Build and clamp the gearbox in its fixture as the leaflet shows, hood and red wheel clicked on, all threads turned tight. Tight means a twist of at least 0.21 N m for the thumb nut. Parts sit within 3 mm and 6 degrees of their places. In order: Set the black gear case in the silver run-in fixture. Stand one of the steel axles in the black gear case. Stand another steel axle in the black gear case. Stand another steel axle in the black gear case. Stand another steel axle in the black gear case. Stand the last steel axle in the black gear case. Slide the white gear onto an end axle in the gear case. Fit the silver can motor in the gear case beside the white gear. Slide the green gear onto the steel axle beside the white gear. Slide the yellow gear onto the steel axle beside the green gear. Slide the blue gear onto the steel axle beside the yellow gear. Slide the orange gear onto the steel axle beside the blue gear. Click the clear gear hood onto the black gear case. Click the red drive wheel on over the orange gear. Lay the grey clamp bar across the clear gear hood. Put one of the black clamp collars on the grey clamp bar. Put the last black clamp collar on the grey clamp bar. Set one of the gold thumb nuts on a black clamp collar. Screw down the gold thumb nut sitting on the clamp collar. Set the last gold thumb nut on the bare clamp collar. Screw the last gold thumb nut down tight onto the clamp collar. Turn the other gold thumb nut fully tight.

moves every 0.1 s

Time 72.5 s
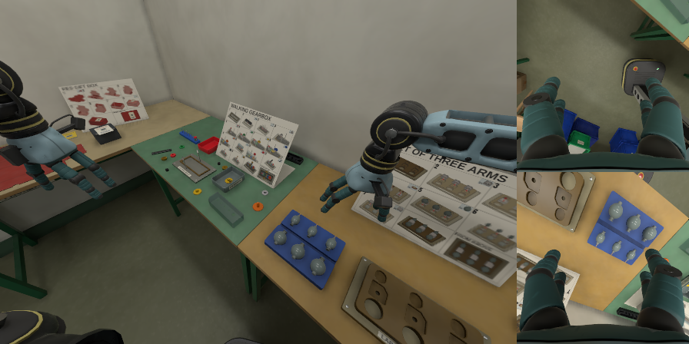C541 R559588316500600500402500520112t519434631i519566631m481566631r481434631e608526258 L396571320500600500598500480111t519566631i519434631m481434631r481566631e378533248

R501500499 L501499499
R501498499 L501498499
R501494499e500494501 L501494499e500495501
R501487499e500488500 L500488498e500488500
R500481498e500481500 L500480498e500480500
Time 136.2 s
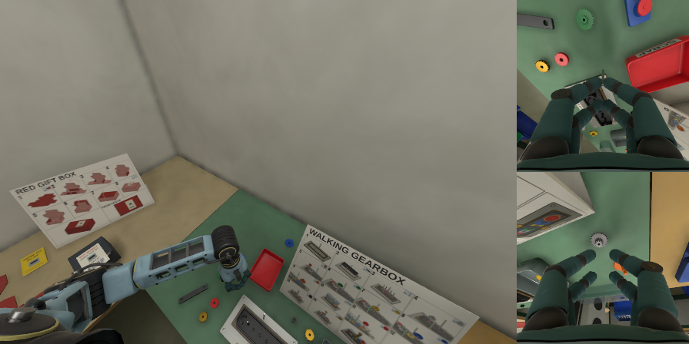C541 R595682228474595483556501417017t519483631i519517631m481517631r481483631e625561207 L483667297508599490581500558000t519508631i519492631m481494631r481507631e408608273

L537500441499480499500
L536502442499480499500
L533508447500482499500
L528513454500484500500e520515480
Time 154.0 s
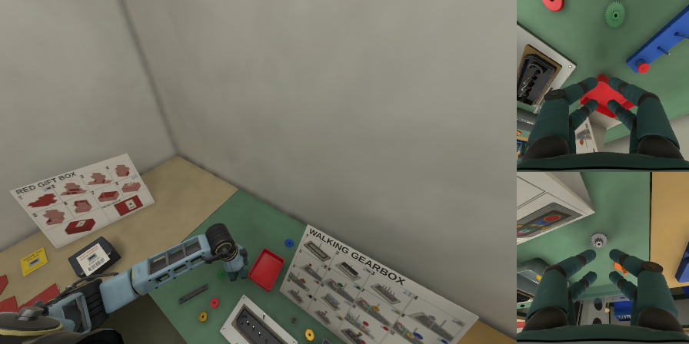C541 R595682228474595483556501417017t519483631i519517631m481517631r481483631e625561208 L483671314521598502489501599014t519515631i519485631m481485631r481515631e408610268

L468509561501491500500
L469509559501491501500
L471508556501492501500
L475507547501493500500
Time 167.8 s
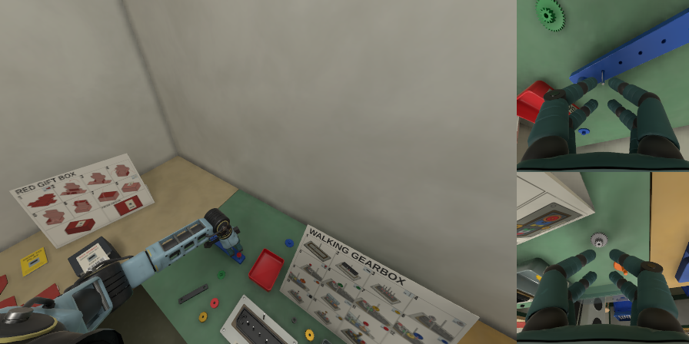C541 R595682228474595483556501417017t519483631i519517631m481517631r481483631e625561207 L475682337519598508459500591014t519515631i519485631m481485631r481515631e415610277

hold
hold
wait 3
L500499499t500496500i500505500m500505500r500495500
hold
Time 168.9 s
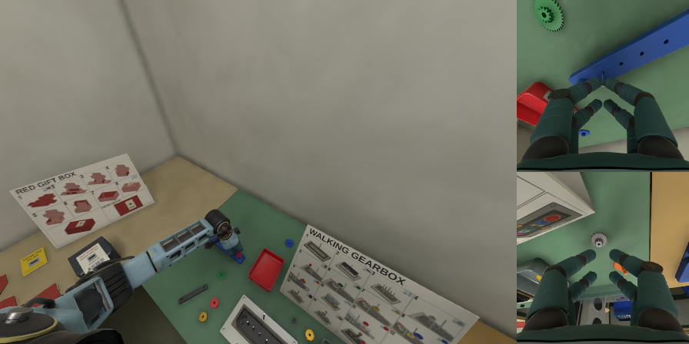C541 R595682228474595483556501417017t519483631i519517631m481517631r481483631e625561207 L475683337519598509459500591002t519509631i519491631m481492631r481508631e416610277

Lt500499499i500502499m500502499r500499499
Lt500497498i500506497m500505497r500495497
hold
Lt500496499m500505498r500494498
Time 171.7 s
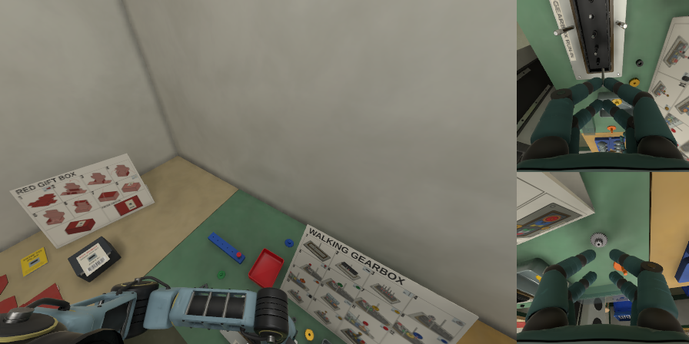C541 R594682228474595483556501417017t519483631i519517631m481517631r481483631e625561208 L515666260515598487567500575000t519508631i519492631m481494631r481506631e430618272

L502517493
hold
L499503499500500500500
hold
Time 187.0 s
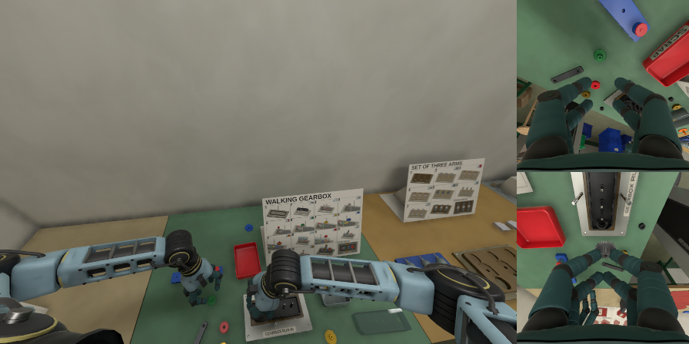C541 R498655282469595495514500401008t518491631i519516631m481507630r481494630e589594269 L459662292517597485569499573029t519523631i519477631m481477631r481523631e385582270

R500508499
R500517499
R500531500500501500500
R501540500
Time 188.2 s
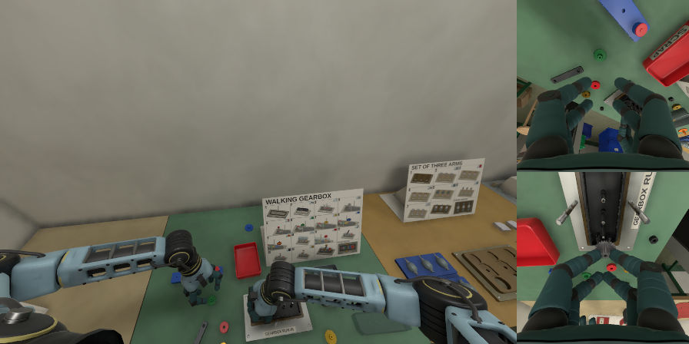C541 R498672283469595496513500401008t518491631i519516631m481507630r481494630e586600265 L459662292517597485569499573029t519523631i519477631m481477631r481523631e385582270

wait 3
R501500499
R503501500
R505502500
R506502501
R507502501501500500500
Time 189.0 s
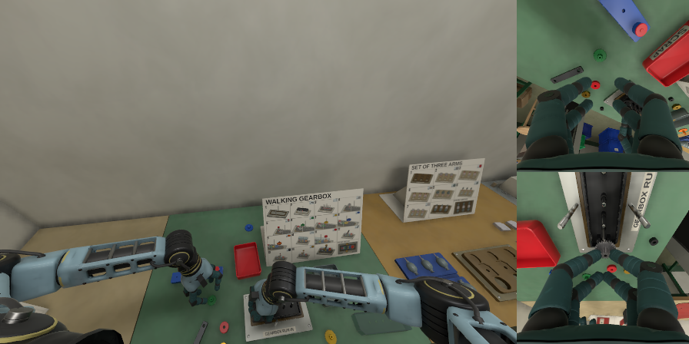C541 R499673283469595496512500401008t518491631i519516631m481507630r481493630e587600265 L459662292517597485569499573029t519523631i519477631m481477631r481523631e385582270

R507503501
R506503500
R504504500
R502504499
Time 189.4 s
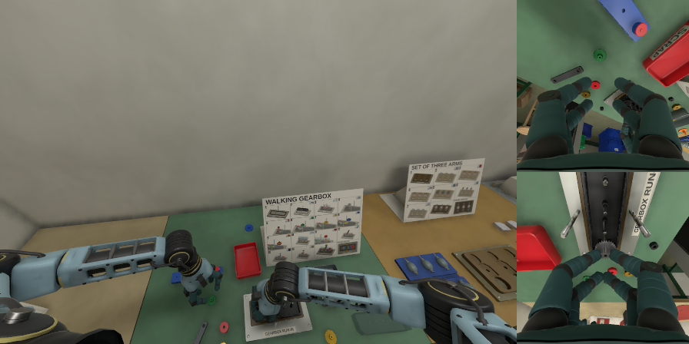C541 R501674284470595497513501401008t518491631i519516631m481507630r481493630e588600264 L459662292517597485569499573029t519523631i519477631m481477631r481523631e385582270

R500504499
R499503499
R498503499
R499503499
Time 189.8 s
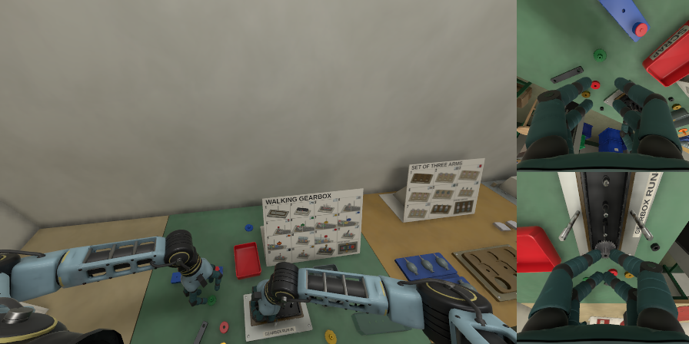C541 R500675284470595497513501401008t518491631i519516631m481507630r481493630e587600264 L459662292517597485569499573029t519523631i519477631m481477631r481523631e385582270

R500505499
R501506499
R502506499
R502506499
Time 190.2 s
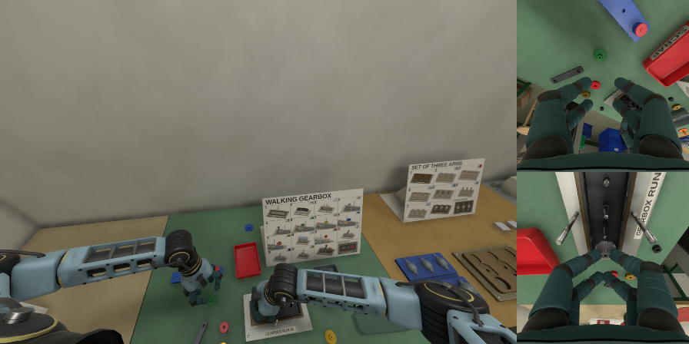C541 R500677284470595497512501401008t518491631i519516631m481507630r481493630e586601264 L459662292517597485569499573029t519523631i519477631m481477631r481523631e385582270

R501506499
R501507499
R500507499
R501507499
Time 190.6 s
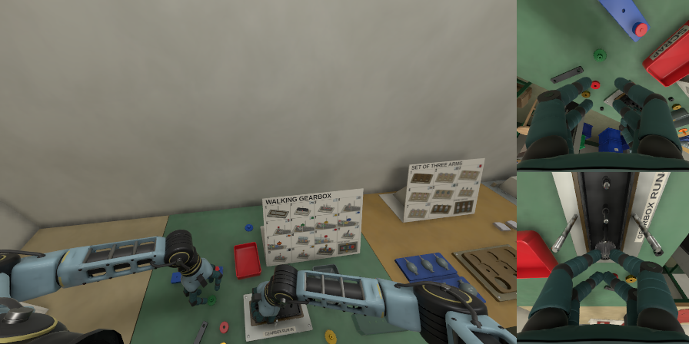C541 R500679284469595497512501401008t518491631i519516631m481507630r481493630e586601264 L459662292517597485569499573029t519523631i519477631m481477631r481523631e385582270

R501507499
R501507499
R501507499
R501507499
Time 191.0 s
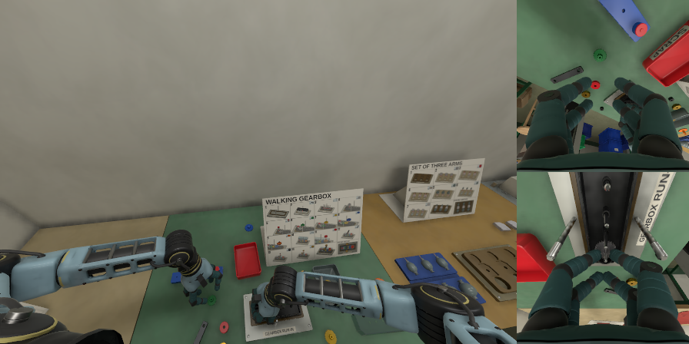C541 R500682284470595497513501401008t518491631i519516631m481507630r481493630e585602263 L459662292517597485569499573029t519523631i519477631m481477631r481523631e385582270

R501507499
R501506499
R501506499
R500505499
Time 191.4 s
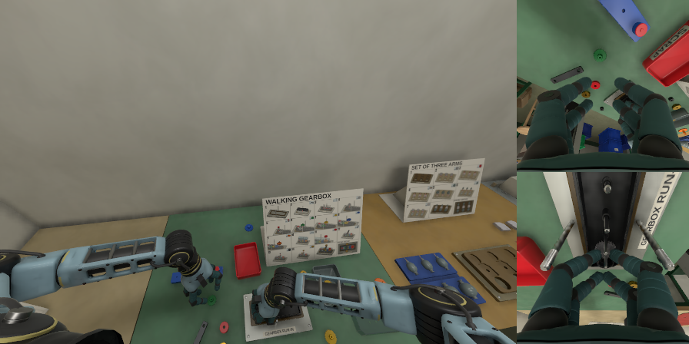C541 R500684284469595497512501401008t518491631i519516631m481507630r481493630e585603263 L459662292517597485569499573029t519523631i519477631m481477631r481523631e385582270

hold
hold
R501500499
hold
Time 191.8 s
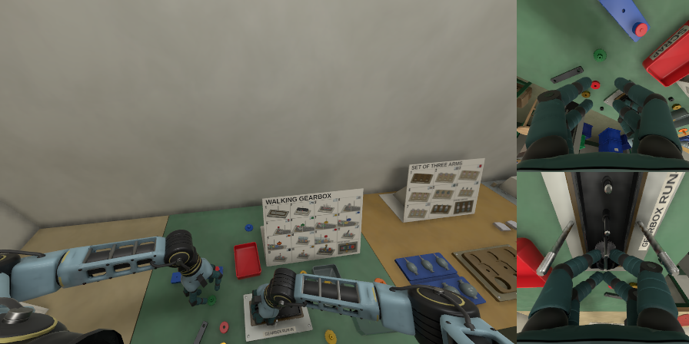C541 R500685284470595497513501401008t518491631i519516631m481507630r481493630e584603263 L459662292517597485569499573029t519523631i519477631m481477631r481523631e385582270

hold
Rt500504498i500495498 L501502502501503501500
Rt500502499i500498499m500498499r500502499 L501505506501508501500
Rt500499500i500501500m500501500r500499500 L502511514502516502500
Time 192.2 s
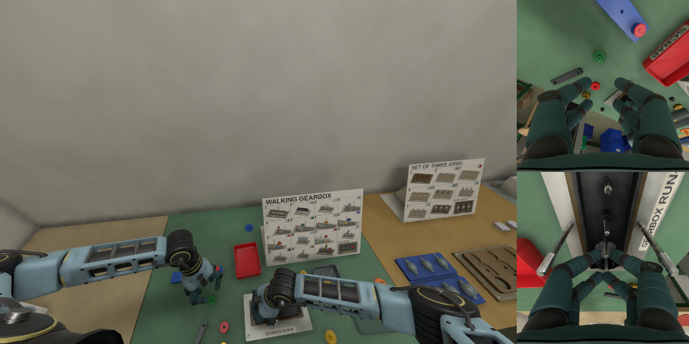C541 R501685284470595497513501401009t518492631i519516631m481507630r481493630e584603263 L459662292516598485570499572029t519523631i519477631m481477631r481523631e386583270

R501498499t500497500i500502500m500503500r500497500 L502517520503523503500
R501492499t500495500i500504500m500505500r500495500 L502523527504530503500
R500484499t500492500i500506500m500508500r500492500 L501525532506535503500
R500475499t500494500i500503500e507490507 L501525533506535503500
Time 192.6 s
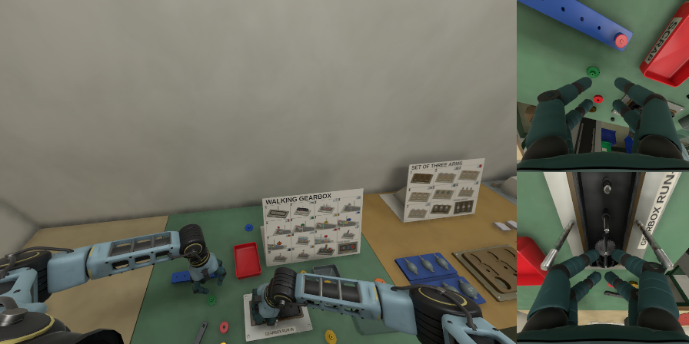C541 R500683284469595497512501401018t518486631i519520631m481511630r481489630e585603263 L459670301509598485589499546029t519523631i519477631m481477631r481523631e391589275

R501467499t500497500i500498500 L501523530506532503500
R506460497i500495500 L501518523505525502500
R514458495500500499500t500497500i500499500m500505501r500495501 L500512516504518501500
R531466489500500498500 L500507509503511500500
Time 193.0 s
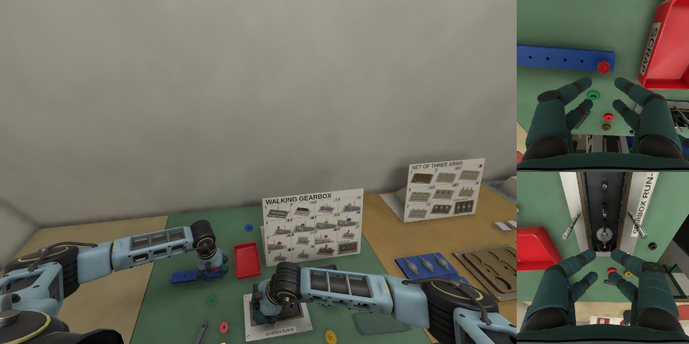C541 R502671283470595497512501401019t518483631i519518631m481516631r481484631e590598264 L459676309502599488599500517029t519523631i519477631m481477631r481523631e397593279

R547479484500500497500
R559494480500500496500
R566506478500500496500m500501500r500499500e546479468
R568513477499500496500
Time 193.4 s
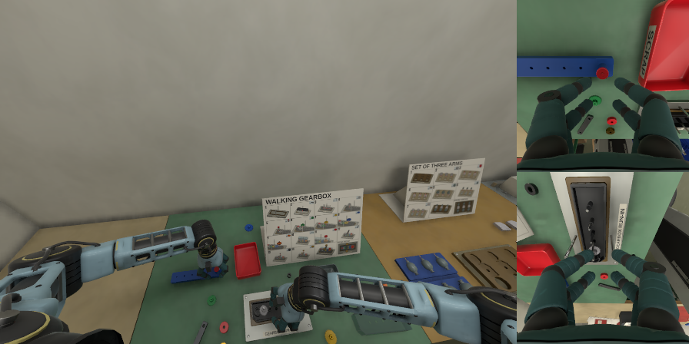C541 R518667278473596498512502401023t518480631i519520631m481520631r481480631e603592257 L459677311502599489599500512029t519523631i519477631m481477631r481523631e398594279

R569516478499500496500
R569516478499500495500
R567518477500500495500 L500499499
R561522479500500496500
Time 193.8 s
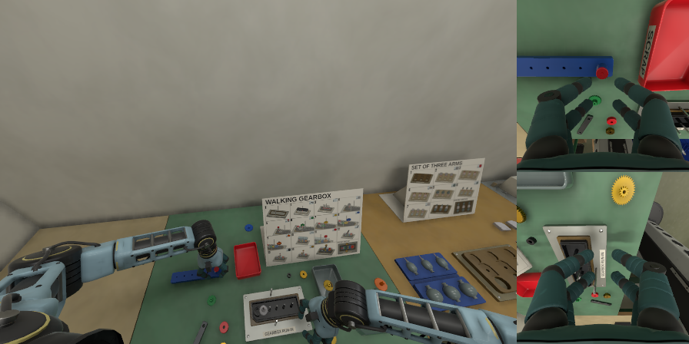C541 R538672272477597498512501401023t518480631i519520631m481520631r481480631e616585244 L459677311502599489599500512029t519523631i519477631m481477631r481523631e398594279

R553526482500500496500
R537526488
R522524492
R510516496
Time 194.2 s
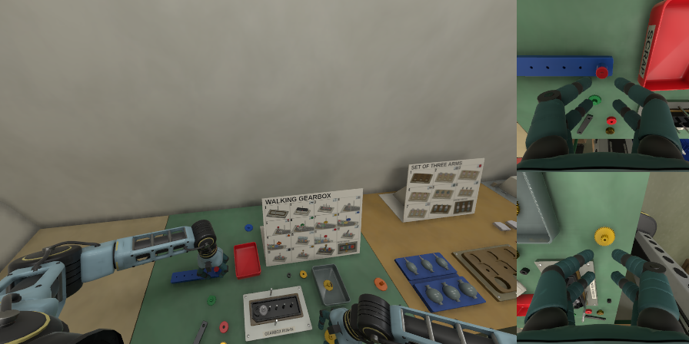C541 R555681267480598498512500401023t518480631i519520631m481520631r481480631e619583236 L459677311502599490599500512029t519523631i519477631m481477631r481523631e397594280

hold
hold
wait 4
R499500500
hold
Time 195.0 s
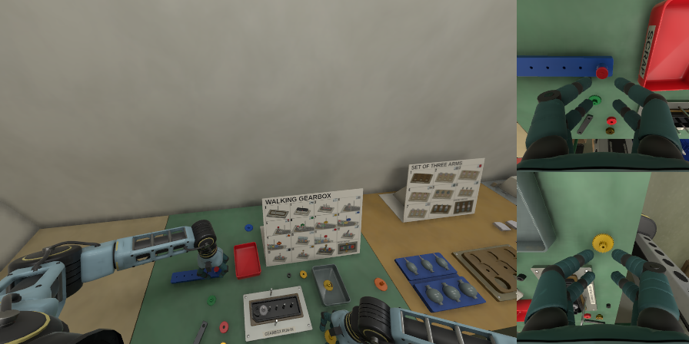C541 R556683266481598498512500401023t518480631i519520631m481520631r481480631e619583236 L459677311502599489599500512029t519523631i519477631m481477631r481523631e398594280

hold
hold
R499499499
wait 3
L500504499
R500500499 L499509499
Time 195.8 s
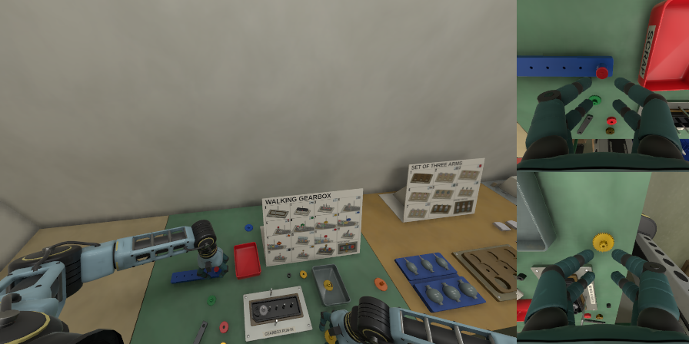C541 R555683266481598498512500401023t518480631i519520631m481520631r481480631e619583236 L459677311502599489599500512029t519523631i519477631m481477631r481523631e398594280

L499515499
L499518500501500501500
L499517500
L499514499
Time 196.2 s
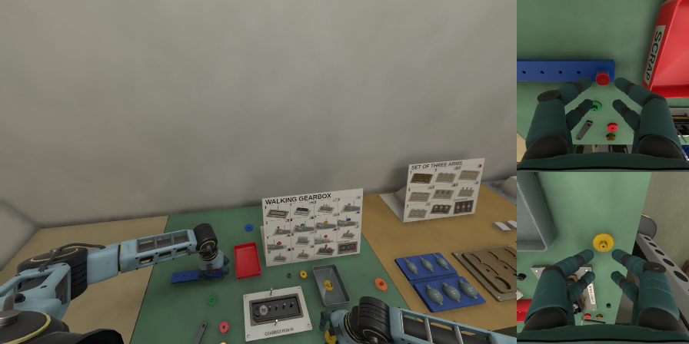C541 R555683266481598498512500401023t518480631i519520631m481520631r481480631e619583236 L459682311501599489599500512029t519523631i519477631m481477631r481523631e400596280

L499509499500500500500
hold
hold
hold
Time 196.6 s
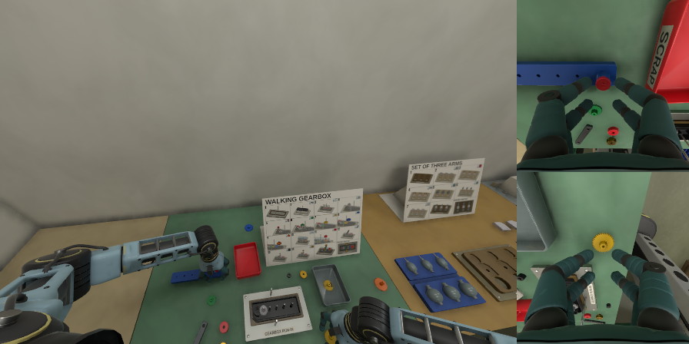C541 R555683266481598498512500401023t518480631i519520631m481520631r481480631e619583236 L459685311501599490599500512029t519523631i519477631m481477631r481523631e400597279

Lt500495500i500506500m500506500r500495500
hold
Lt500495500i500506500r500495500
Lt500495500i500506500m500506500r500495500
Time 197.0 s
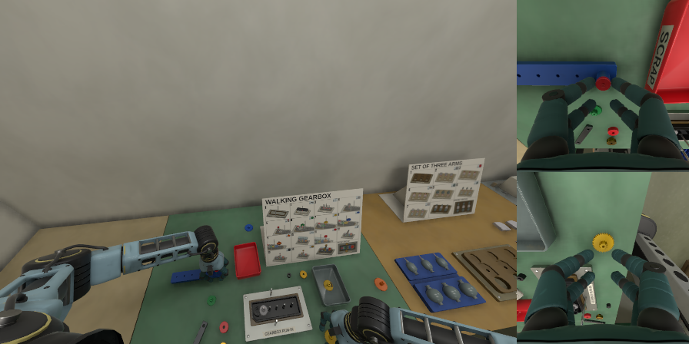C541 R555683266481598498512500401023t518480631i519520631m481520631r481480631e619583236 L459685311501599490599500512019t519518631i519483631m481483631r481518631e400597279

Lt500495500i500506500m500506500r500495500
Lt500499500i500501500m500506500r500495500
Lr500495500
Lt500496499i500507498m500503499r500497499
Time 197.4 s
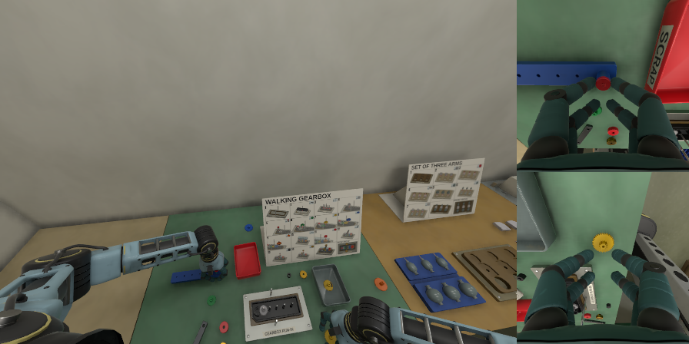C541 R555683266481598498512500401023t518480631i519520631m481520631r481480631e619584236 L458685311501599490599500512017t519517632i519483632m481489631r481512631e400597279

Lt500491497i500513495m500508496r500492496
Lt500488495i500519492m500513493r500487493
Lt500488495i500519492m500513494r500488494
hold
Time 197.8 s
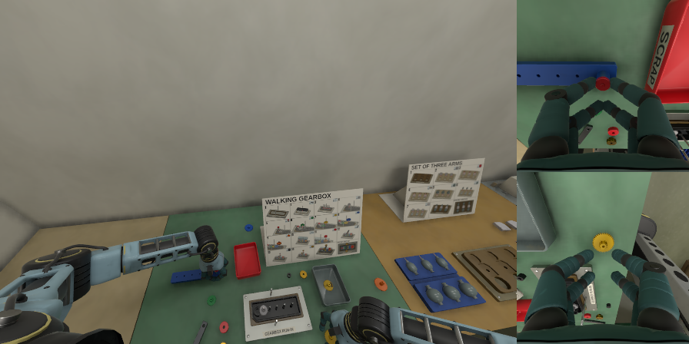C541 R555683266481598498512500401023t518480631i519520631m481520631r481480631e619583236 L459685311501599490599500512014t519515631i519485632m481495628r481507628e400597279

Lm500508496
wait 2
L500492499
L502484497500502500500
L510475490500510500500
L520472481500521500500
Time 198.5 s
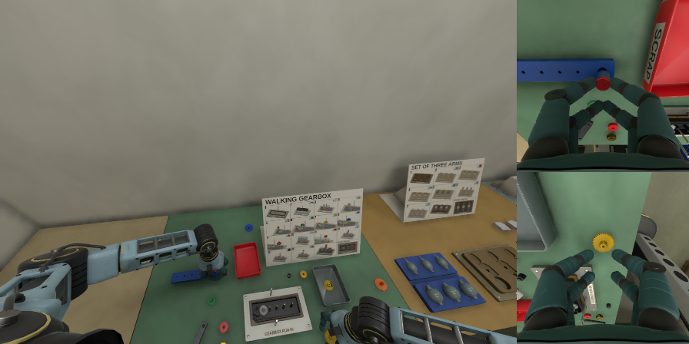C541 R555683266481598498512500401023t518480631i519520631m481520631r481480631e619583236 L459682311501599490599500511014t519515631i519485632m481495628r481507628e399595280

L531478471500533500500
L539486465500541500500
L543494462500545500500
L545497461500547500500
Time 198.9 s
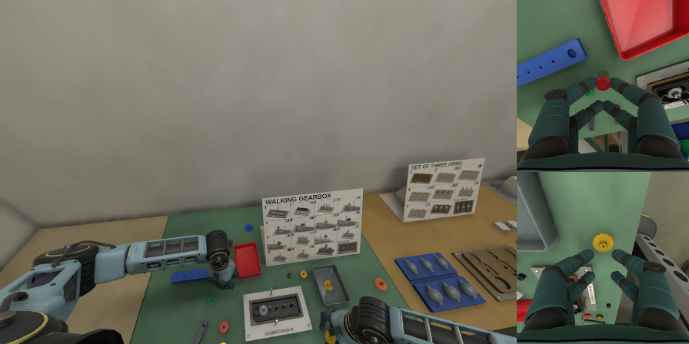C541 R555683266481598498512500401023t518480631i519520631m481520631r481480631e619584236 L469676302497599490597500475014t519515631i519485632m481495628r481507628e404597282

L545499461500547500500
L545499463500547500500
L544499465499545500500
L541499468499542500500
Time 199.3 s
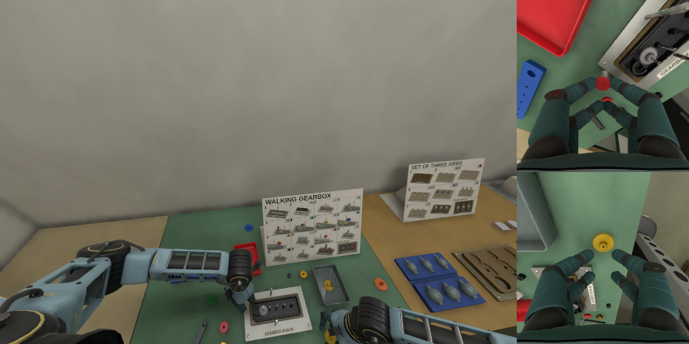C541 R555683266481598498512500401023t518480631i519520631m481520631r481480631e619584236 L485675288492599494566501425014t519515631i519485632m481495628r481507628e416603287

L533499474500533500500
L524499481500524500500
L514499489500514499500
hold
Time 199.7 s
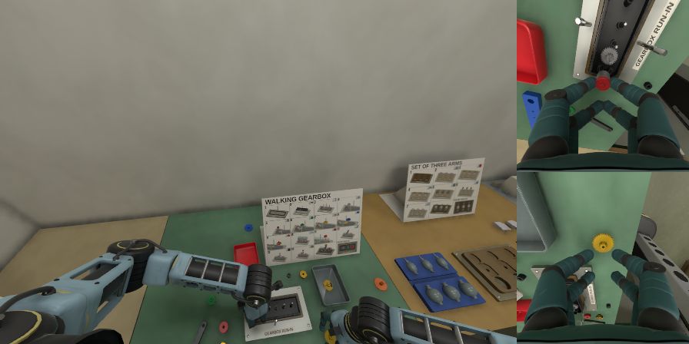C541 R555683266481598498512500401023t518480631i519520631m481520631r481480631e619584236 L494675282490599496539501408014t519515631i519485632m481495628r481507628e425605289

hold
hold
L499500499
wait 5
L499501499
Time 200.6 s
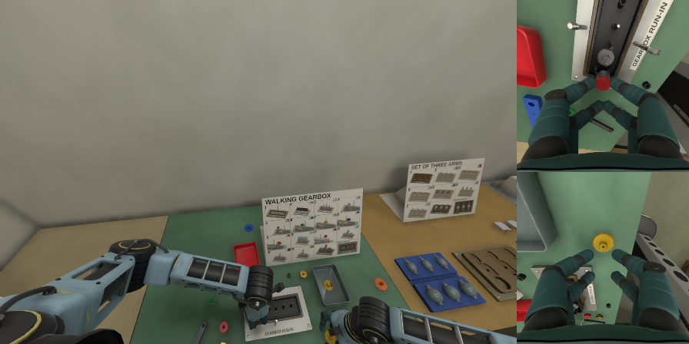C541 R555683266481598498512500401023t518480631i519520631m481520631r481480631e619584236 L495675281490599496538500407014t519515631i519485632m481495628r481507628e426605289

L499503499
L499505499
L499506499
L499506500500500501500
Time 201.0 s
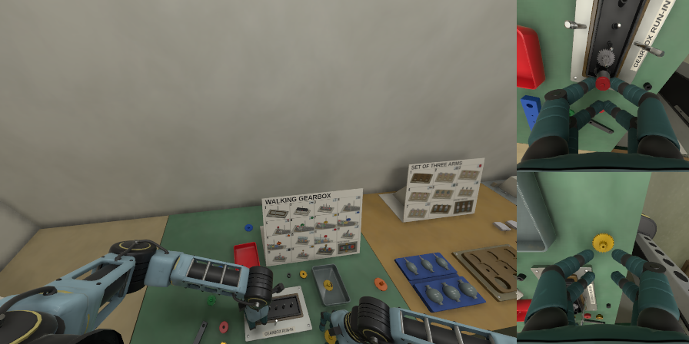C541 R555683266481598498512500401023t518480631i519520631m481520631r481480631e619584236 L495677281490599496538500407014t519515631i519485632m481495628r481507628e426605289

L500505500
L500504499
L500504499
L499504499
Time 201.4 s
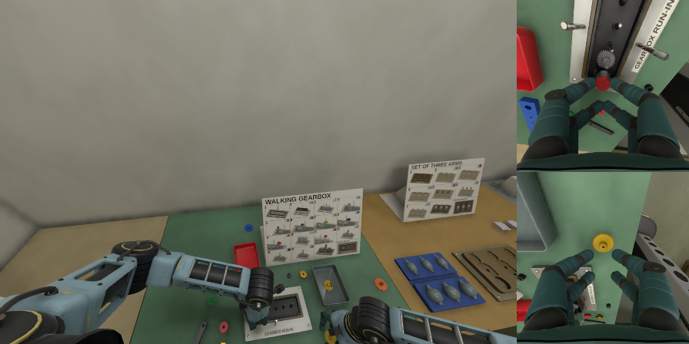C541 R555683266481598498512500401023t518480631i519520631m481520631r481480631e619583236 L495679281489599496538500407014t519515631i519485632m481495628r481507628e427606288

L499505500
L499506500
L499507499
L499507499
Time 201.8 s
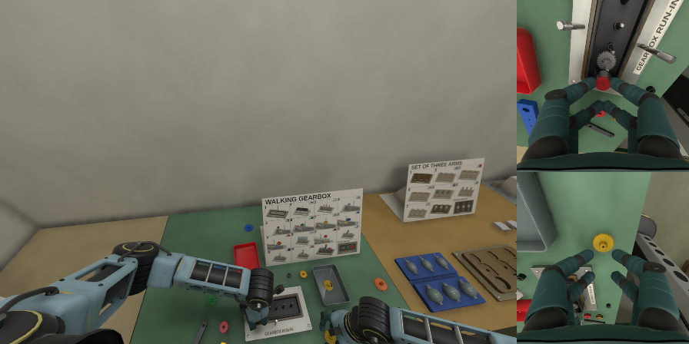C541 R555683266481598498512500401023t518480631i519520631m481520631r481480631e619583236 L495681281489599496538500407014t519515631i519485632m481495628r481507628e427606288

L499507499
L499505499t500490496i500520491
hold
hold
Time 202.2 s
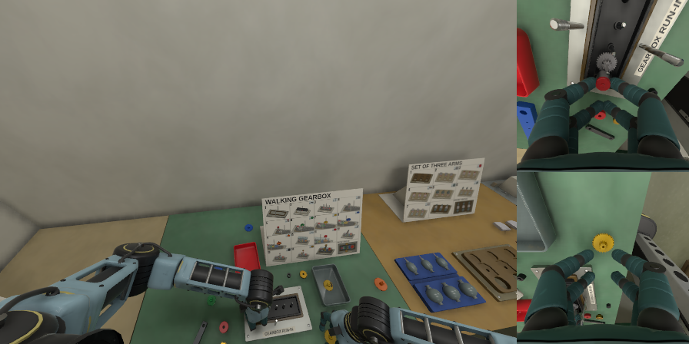C541 R555683266481598498512500401023t518480631i519520631m481520631r481480631e619584236 L495682281489599496538500407014t519515631i519485632m481495628r481507628e427607288

hold
Lt500492497i500515494m500506497r500494497
Lt500497499i500505498m500502499r500498499
Lt500501500i500499500m500499500r500501500
Lt500503500i500497500m500497500r500503500
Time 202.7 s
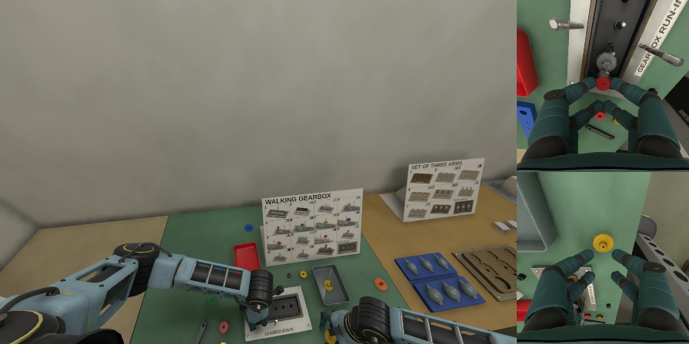C541 R555683266481598498512500401023t518480631i519520631m481520631r481480631e619584236 L495682281489599496538500407017t519517631i519483632m481494629r481508628e427607288

Lt500505500i500495500m500495500r500505500
Lt500506500i500495500m500489502r500509502
Lt500502500i500497499m500489502r500509502
Lm500491502r500508502
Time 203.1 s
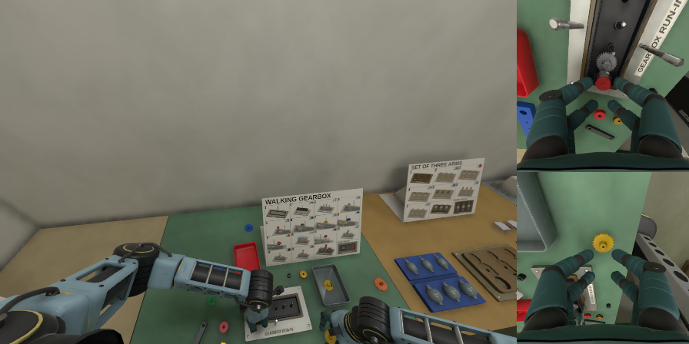C541 R555683266481598498512500401023t518480631i519520631m481520631r481480631e619584236 L495682281489599496538500407026t519522631i519479631m481484630r481516630e427607288

Lm500494501
Lr500503501
L499498500
L499492500
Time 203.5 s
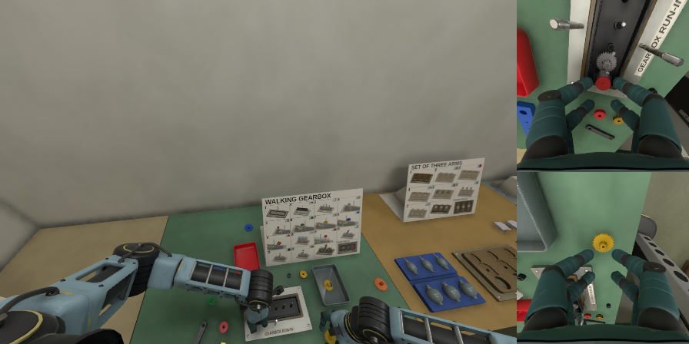C541 R555683266481598498512500401023t518480631i519520631m481520631r481480631e619584236 L495682281489599496538500407026t519521631i519479631m481480631r481520631e427607288

L499485500r500501500
L496476499500497500500
L490471500500492500500t500497500i500503500m500503500r500498500
L476478502500481500500t500497499i500504499m500504499r500495499
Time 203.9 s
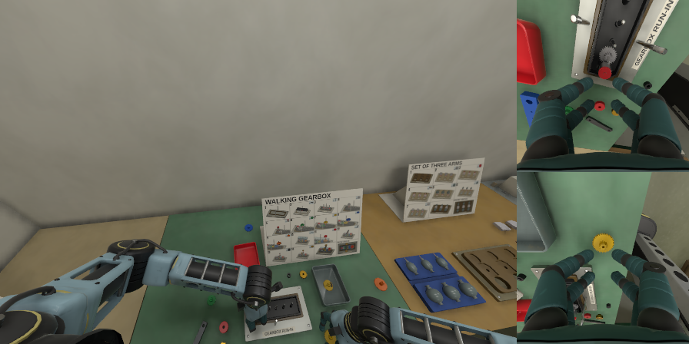C541 R555683266481598498512500401023t518480631i519520631m481520631r481480631e619583236 L494676281490599496540500408025t519520631i519479631m481480631r481520631e425605289

L461491504499469501500t500497500i500503500m500502500r500498500
L450505506499460502500t500497499i500504499m500504499r500496499
L445513507498456502500t500501501i500499501m500499501r500501501
L443517508498454502500t500497500i500505499m500505499r500494499
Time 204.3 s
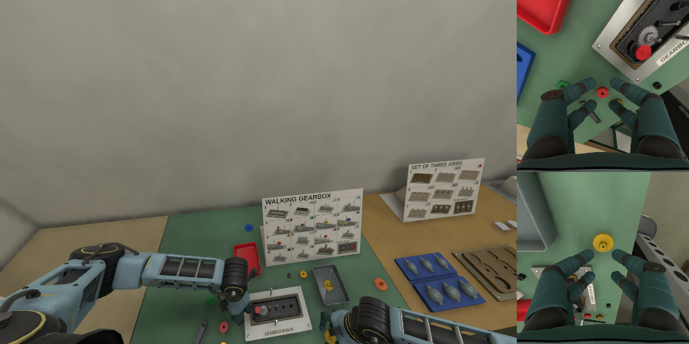C541 R555683266481598498512500401023t518480631i519520631m481520631r481480631e619583236 L480675283491599491572500431018t519517630i519483630m481483630r481517630e411602284

L444518508499454501500t500501500i500499500m500499500r500501500
L446517509499456501500i500499500m500499500r500502500
L451516509499460501500t500501501i500498501m500498501r500503501
L461513508499468501500t500500501
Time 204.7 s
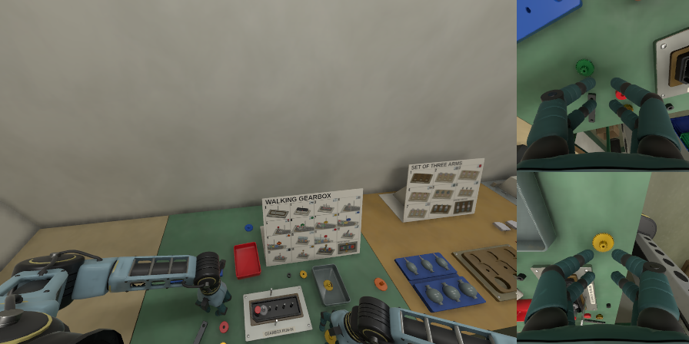C541 R555683266481598498512500401023t518480631i519520631m481520631r481480631e619583236 L461681286497599485598500479019t519518631i519482631m481483631r481518631e397596277

L472509505499477500500
L483505503500486500500
hold
hold
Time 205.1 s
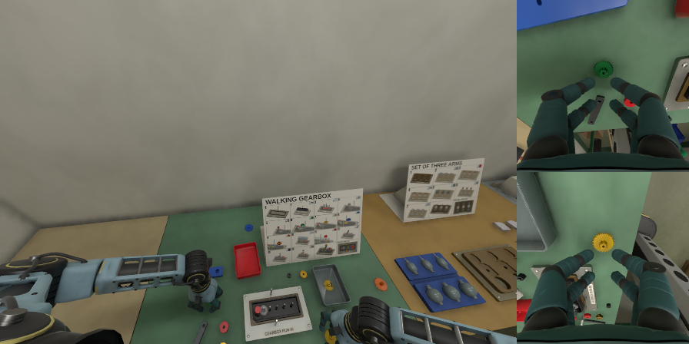C541 R555683266481598498512500401023t518480631i519520631m481520631r481480631e619584236 L456683288499599485600500495019t519518631i519482631m481482631r481518631e393593274

hold
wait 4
L501504499
L501508499
L501514498
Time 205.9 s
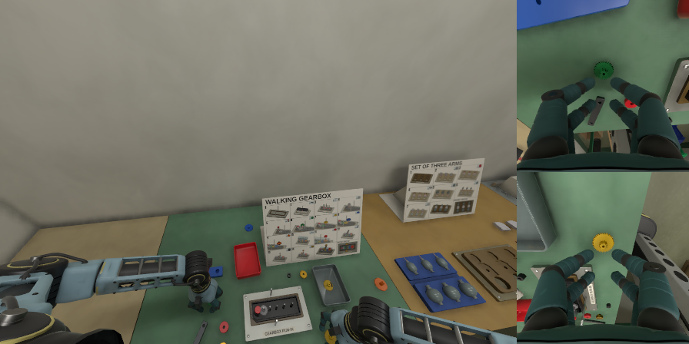C541 R555683266481598498512500401023t518480631i519520631m481520631r481480631e619584236 L456684288499599485600500495019t519518631i519482631m481482631r481518631e393593274

L501518498
L501518499500500500500
L500515499
L500509499
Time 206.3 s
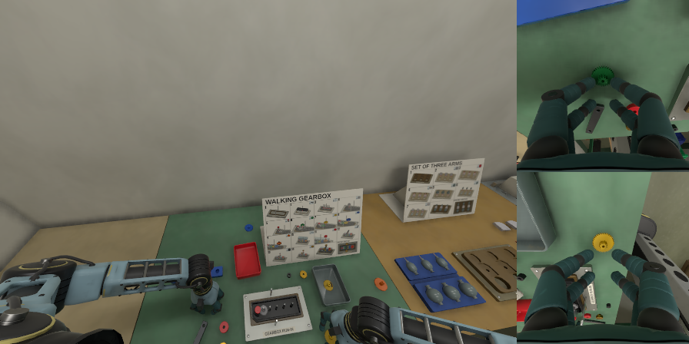C541 R555683266481598498512500401023t518480631i519520631m481520631r481480631e619584236 L456689287499599484600500495019t519518631i519482631m481482631r481518631e395596274

hold
hold
hold
Lt500501500
Lt500494500i500505500m500505500r500495500
